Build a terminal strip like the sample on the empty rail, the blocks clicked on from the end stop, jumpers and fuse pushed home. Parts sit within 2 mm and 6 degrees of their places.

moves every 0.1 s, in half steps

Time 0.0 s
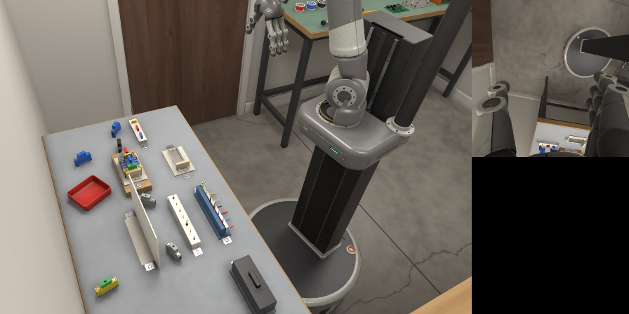C545 R542679598500600500562500422152t500408676i530590678m500590678r470590678e571569513

hold
Ri500503499r500503499
Ri500513494r500513494
Ri500520490r500520490
Ri500527483r500527483
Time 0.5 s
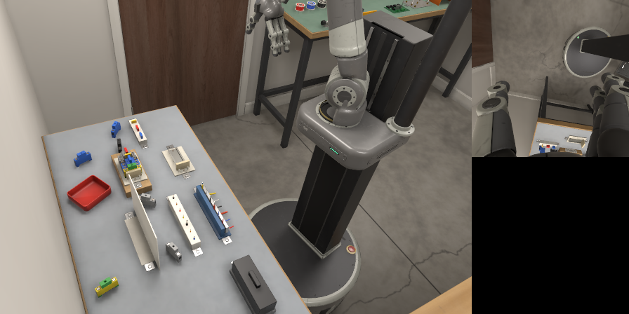C545 R542679598500600500562500422152t500408676i530606671m500590678r470606671e571569513

Ri500521485r500521485
Ri500514489r500514489
Ri500507494r500507494
hold
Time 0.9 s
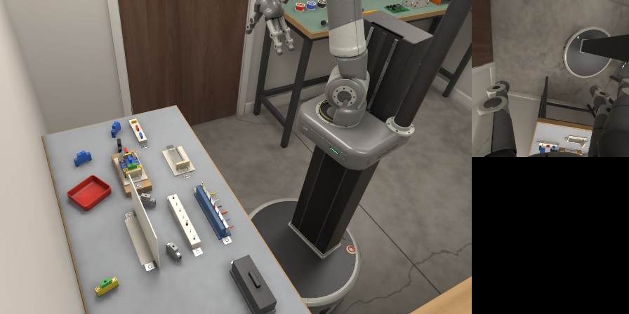C545 R542679598500600500562500422152t500407676i530624658m500590678r470624658e571569513

Rt500501500m500499500
R495502488t500509500m500491500
R487504469t500512500m500488500
R475506440t500511499m500489499
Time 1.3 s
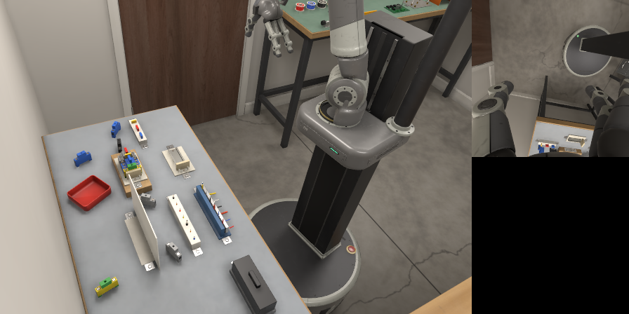C545 R540680594500600500562500422139t500417677i530624657m500579679r470624657e573568512

R460508412501500498500t500509499m500490499
R451508394502500496500t500507500m500489500
R449508388502500496500t500507500m500488500
R449506388502492496500t500507500m500488500
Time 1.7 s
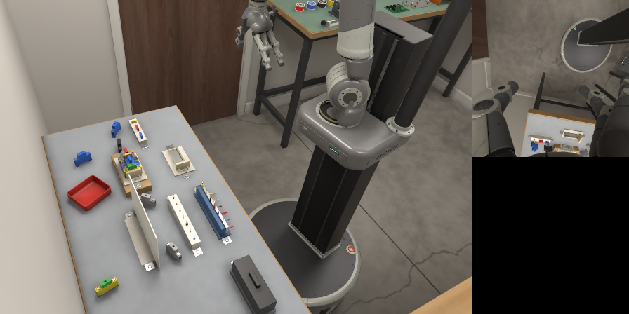C545 R529682570502600502563500422117t500426676i530624657m500566678r470624657e582565504

R448502388500482496500t500507500m500488500
R448500388500472496500t500508500m500488500
R447498389502462496500t500508499m500488500
R447494389502454496500t500509500m500488500
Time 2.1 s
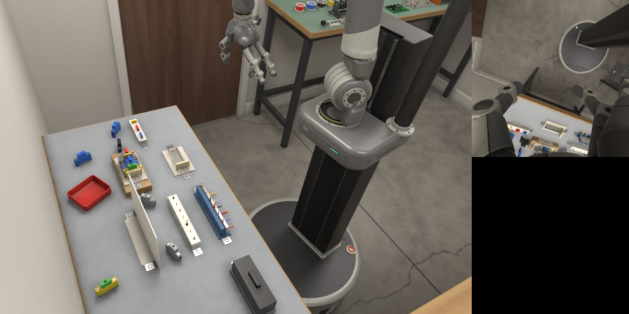C545 R517682546505600505580499440093t500435676i530624657m500551678r470624657e589564500

R448492388502450496500t500509500m500488500
R445490388504448497500t500510500m500488500
R447488389504446497500t500510500m500488500
R447486389504444497500t500510500m500488500
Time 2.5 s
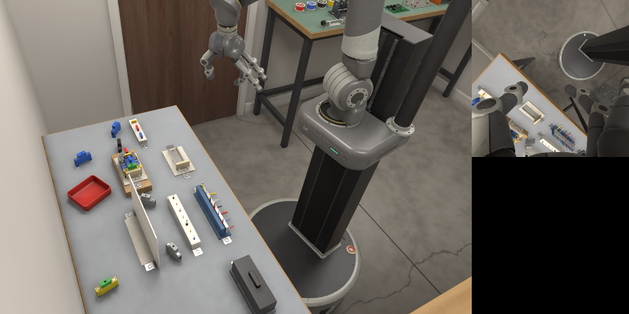C545 R505679521504599511597498477068t500445676i530624657m500537678r470624657e588564497

R445486388504442497500t500510500m500488500
R447486389504442497500t500511500m500488500
R449484390504440500500t500512500m500495500
R447482389504438502500t500512500m500495500
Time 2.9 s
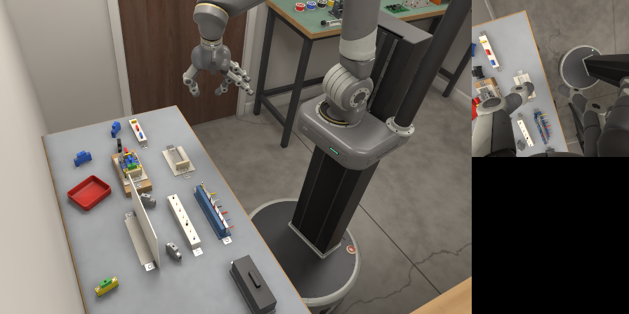C545 R493676496500599516597497523045t500457676i530624657m500525678r470624657e583564492

R447482389504436502500t500512500m500496500
R447484389505436503500t500513500
R449486390504436505500t500513500
R451486389504436505500t500504499i500499501m500493498r500499501
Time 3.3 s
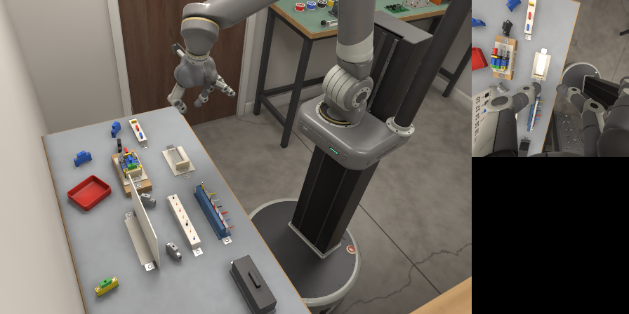C545 R481672472490598517574496567027t500472676i530624657m500521678r470624657e577566485

R450488391504436505500t500512496i500495505m500479492r500495505
R449492388502436505500t500504499i500500501m500497499r500500501
R449494388502436505500t500511497i500496503m500491496r500496503
R451498389501436507500t500499501i500502498m500512504r500502498
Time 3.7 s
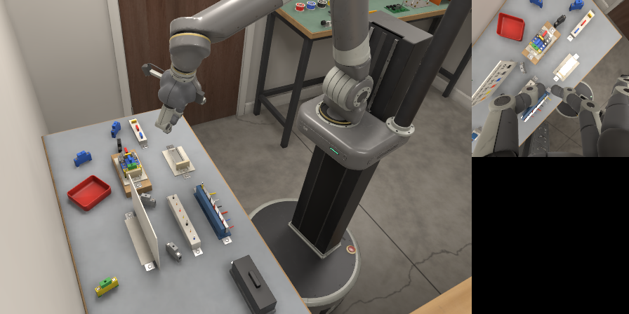C545 R470670447479597513533495594007t500479674i530620661m500510674r470620661e570569478

R453502390501438507500t500498502i500504496r500504496e463518476
R453508390501440507500i500505496m500511504r500505496
R452514392498442508500i500505496r500505496
R456522389498444508500
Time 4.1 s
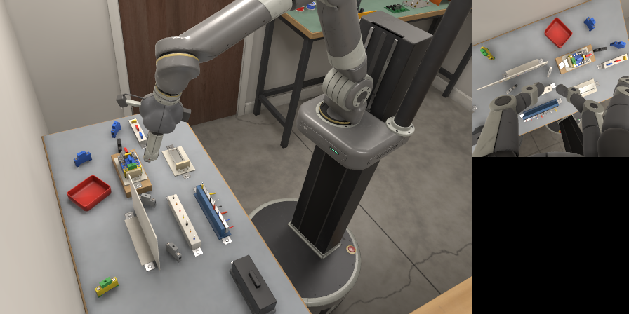C545 R460673421471596502488494599022t500476676i530623658m500521678r470623658e560575471

R459528391498446508500
R461536392496450507500
R464544396495452506500
R466552399495456506500i500502498
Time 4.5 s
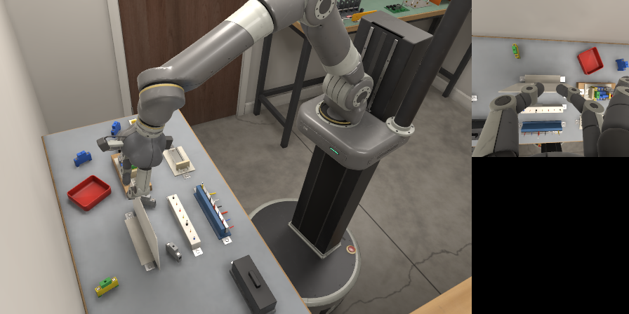C545 R452681397469595490451494587022t500476676i530623658m500521678r470623658e549584463

R470560401495462504500
R473568403495474504500
R476574407495488506500e458570451
R480578409e466576444
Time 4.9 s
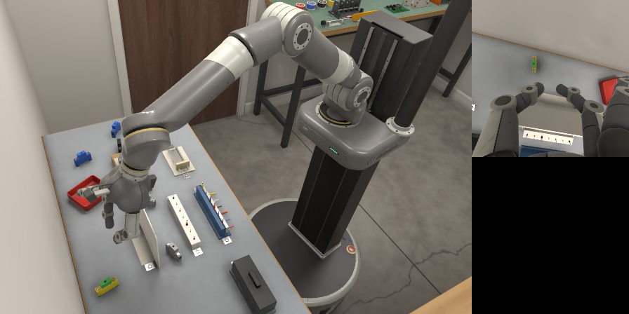C545 R446697375469594483437494578022t500476676i530623659m500521678r470623658e538599453

R481580414497500505500e473582439
R485570429497502505500
R491550452
R494524477
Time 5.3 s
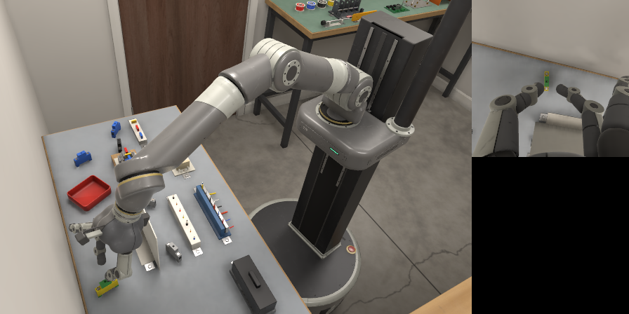C545 R444710361467593482438493578022t500476676i530623659m500521678r470623658e533615441

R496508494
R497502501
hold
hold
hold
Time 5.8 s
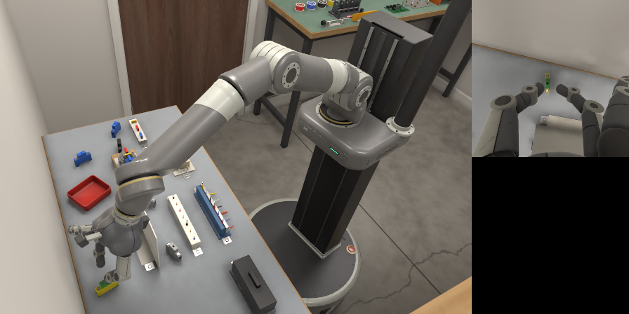C545 R443710361467593482438493578022t500476676i530623659m500521678r470623658e533616440

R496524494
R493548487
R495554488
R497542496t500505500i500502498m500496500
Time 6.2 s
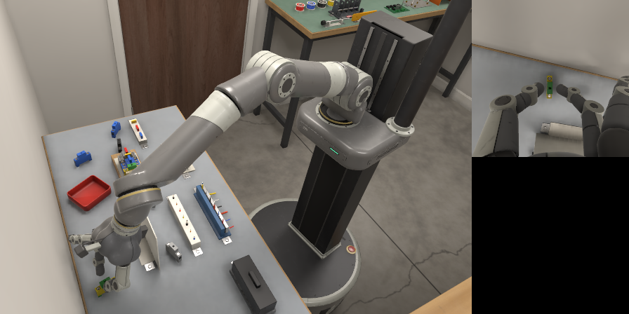C545 R443719359467593482438493578022t500476676i530623659m500521678r470623658e531622438

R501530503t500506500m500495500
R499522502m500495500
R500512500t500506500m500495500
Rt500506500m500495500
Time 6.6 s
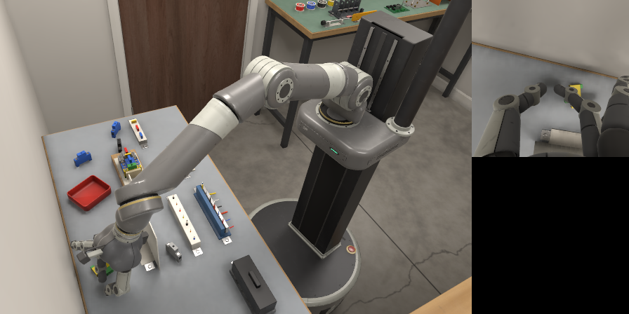C545 R442724359467593482438493578011t500482676i530622660m500516678r470623658e531624437

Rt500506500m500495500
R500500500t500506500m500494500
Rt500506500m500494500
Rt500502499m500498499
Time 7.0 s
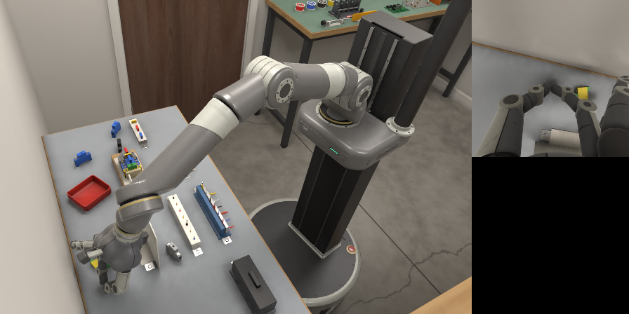C545 R443724359467593482438493578000t500488676i530622660m500510679r470623658e531624437

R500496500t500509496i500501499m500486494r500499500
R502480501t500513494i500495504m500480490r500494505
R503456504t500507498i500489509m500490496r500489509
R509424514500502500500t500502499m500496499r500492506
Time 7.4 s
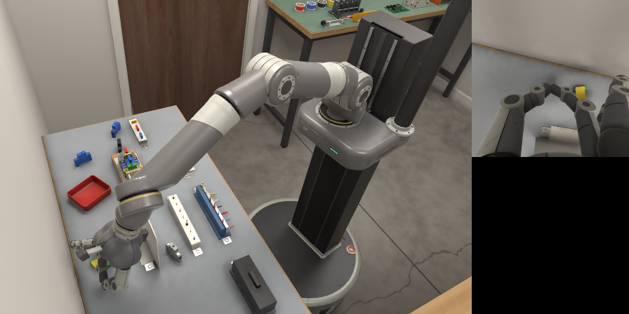C545 R443719359467592482438493578000t500490676i530615665m500508678r470615665e532622438

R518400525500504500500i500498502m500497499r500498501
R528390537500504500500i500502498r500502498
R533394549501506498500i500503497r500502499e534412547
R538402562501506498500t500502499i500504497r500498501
